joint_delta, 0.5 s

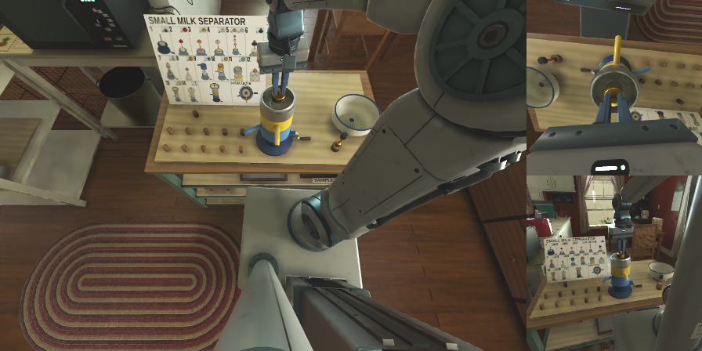R joints -30 -1 -8 118 0 64 10, 395 131 277, 0 -1 -100, -21 98 -1, 11. Torso joints 453. Base. Head 3 69. Camera -21 153 678, 36 2 -93, 5 -100 0

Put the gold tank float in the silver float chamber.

R502516501530503454498497
